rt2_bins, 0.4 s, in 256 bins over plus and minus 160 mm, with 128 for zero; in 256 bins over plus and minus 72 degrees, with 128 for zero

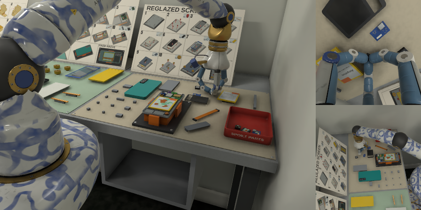R 626 -171 6, 0 0 -100, 85 53 0, 4, tips 0 -10 132, 9 5 133, -9 5 133. Base. Camera -152 -419 324, 78 46 -42, 52 -85 3

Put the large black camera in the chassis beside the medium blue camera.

0 127 128 135 128 128 128 254 128 128 129 130 128 129 126 128 129 128 128 128
